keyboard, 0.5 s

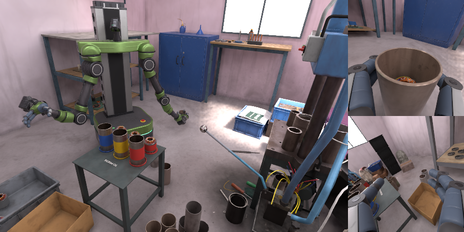R -695 512 931, 45 14 -88, -87 31 -39, 95, tips 0 -57 146, 12 56 147, -12 56 147. L 126 1004 2088, -25 8 96, 97 0 26, 69, tips 0 43 145, 12 -43 147, -12 -43 147. Base. Camera 1119, 2 45 89, 100 -4 0

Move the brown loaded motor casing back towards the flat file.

L> a1 w2 x26 thumb 0 -16 -1 index 0 14 -1 middle 0 13 -1
